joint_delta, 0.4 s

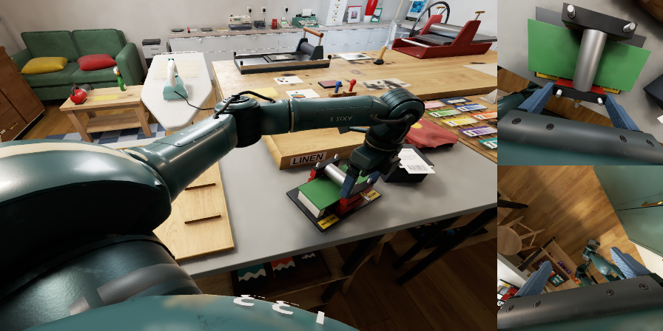R joints 128 83 -103 122 -72 109 -80, 318 -362 1093, -2 0 -100, -85 -53 1, 110. L joints 80 18 -77 71 -101 96 123, 546 80 938, -1 -1 -100, 95 -32 -1, 95. Torso joints 395. Base. Head 41 42. Camera 92 55 1329, 56 49 -67, 66 -75 0

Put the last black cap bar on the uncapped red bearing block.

L500500500500500500500515
